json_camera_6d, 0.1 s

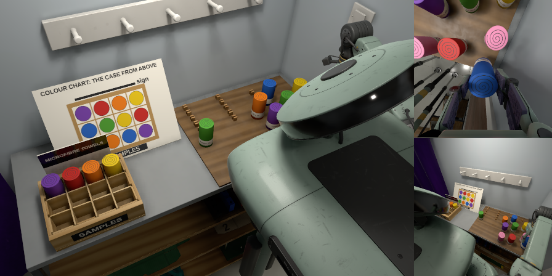R 460 -135 1169, 6 72 69, 71 -52 48, 50. Base. Camera 1709, 2 -68 -73
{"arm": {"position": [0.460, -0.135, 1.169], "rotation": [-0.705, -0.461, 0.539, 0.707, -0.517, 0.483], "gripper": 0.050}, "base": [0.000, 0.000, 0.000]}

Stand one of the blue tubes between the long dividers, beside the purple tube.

{"arm": {"position": [0.436, -0.147, 1.128], "rotation": [-0.680, -0.504, 0.532, 0.732, -0.508, 0.455], "gripper": 0.042}, "base": [0.000, 0.000, 0.000]}
